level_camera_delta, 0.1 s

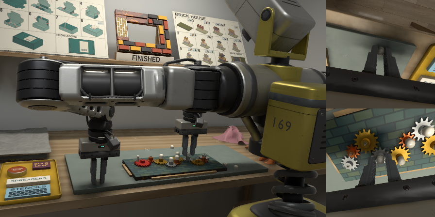R 124 339 988, 0 100 0, -91 0 -41, 21. L -161 372 775, 0 100 0, -91 0 -41, 14. Base. Camera 404, 2 18 98, 100 -9 0

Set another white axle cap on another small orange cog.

R500481500500500500500 L501485501500500500486 B500500500
